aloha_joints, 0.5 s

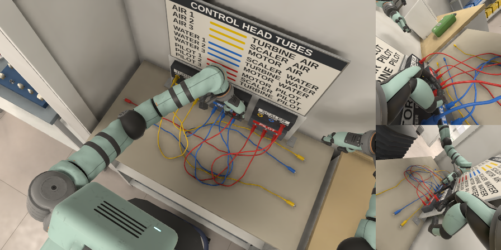R joints 72 66 -51 57 152 -106 -52, 561 -361 256, 15 0 -99, 1 100 0, 8, tips 15 25 90, 15 54 92, 5 36 62. L joints 69 10 -30 53 98 -95 -15, 558 -46 149, -4 0 -100, -12 99 0, 0, tips 15 -32 90, 16 -44 92, 6 -38 52. Torso joints 317. Base. Camera 99 -122 1130, 34 19 -92, 47 -88 -1
[1.205, 0.166, -0.519, 0.928, 1.704, -1.665, -0.266, 0.00, 0.015, -0.032, 0.090, 0.016, -0.044, 0.092, 0.006, -0.038, 0.052, 1.259, 1.149, -0.897, 0.991, 2.661, -1.842, -0.903, 0.09, 0.015, 0.025, 0.090, 0.015, 0.054, 0.092, 0.005, 0.036, 0.062, 0.317, 0.000, 0.000, 0.000]

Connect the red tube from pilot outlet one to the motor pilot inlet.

[1.233, 0.156, -0.514, 0.875, 1.674, -1.631, -0.327, 0.00, 0.018, -0.053, 0.076, 0.021, -0.024, 0.075, 0.006, -0.038, 0.052, 1.261, 1.145, -0.899, 0.983, 2.661, -1.845, -0.904, 0.10, 0.015, 0.025, 0.090, 0.014, 0.054, 0.092, 0.005, 0.036, 0.062, 0.317, 0.000, 0.000, 0.000]
